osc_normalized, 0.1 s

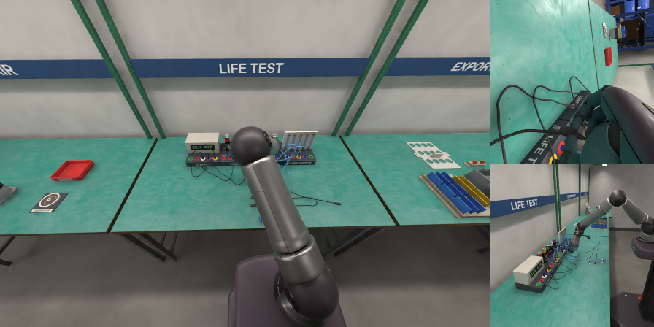R 629 156 119, 57 20 -80, -34 94 -1, 1, tips 18 34 106, 19 56 108, 7 45 62, -10 43 56, -22 42 51. Base. Camera 22 152 783, 67 -2 -74, -3 -100 0

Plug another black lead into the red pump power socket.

[0.061, 0.084, -0.015, 0.014, -0.071, -0.081, 1.00, 0.000, 0.000, 0.000, 0.000, 0.000, 0.000, 0.000, 0.000, 0.000, 0.000, 0.000, 0.000, 0.000, 0.000, 0.000, 0.000, 0.000, 0.000]
